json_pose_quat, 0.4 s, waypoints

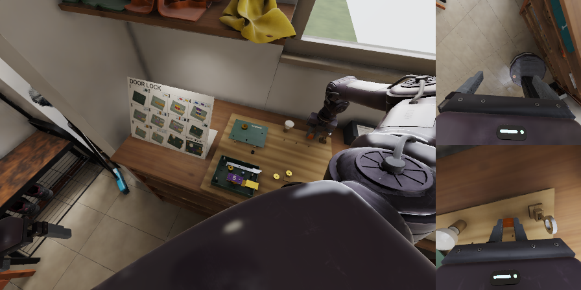R 313 -698 48, 0 0 -100, -85 -53 0, 23. L 333 309 264, 0 0 -100, 0 -100 0, 110. Base. Head -30 56. Camera 116 -38 697, 49 -28 -83, -50 -86 0
{"right": {"position": [0.313, -0.698, 0.048], "rotation": [0.000, 0.874, -0.485, -0.002], "gripper": 0.023}, "left": {"position": [0.333, 0.309, 0.264], "rotation": [0.000, -1.000, 0.000, 0.001], "gripper": 0.110}, "base": [0.000, 0.000, 0.000], "head": [-0.527, 0.969]}

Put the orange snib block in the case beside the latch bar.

{"right": {"position": [0.325, -0.628, 0.084], "rotation": [0.000, 0.820, -0.572, -0.002], "gripper": 0.012}, "left": {"position": [0.332, 0.310, 0.265], "rotation": [-0.001, -1.000, 0.000, 0.001]}, "head": [-0.525, 0.969]}
